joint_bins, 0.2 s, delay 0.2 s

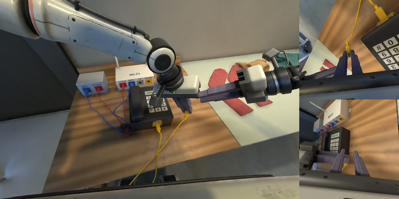R joints 103 94 -99 129 -62 52 35, 393 -223 127, 34 66 -66, 0 -71 -71, 29. L joints 118 2 -113 99 121 -37 55, 369 -170 85, 0 -50 -87, 46 77 -44, 12. Torso joints 259. Base. Head -4 50. Camera 147 -6 424, 64 -5 -77, -7 -100 0

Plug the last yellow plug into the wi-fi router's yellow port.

127 132 129 136 125 127 132 58 120 136 128 127 134 141 142 0 128 128 128 128 128 128
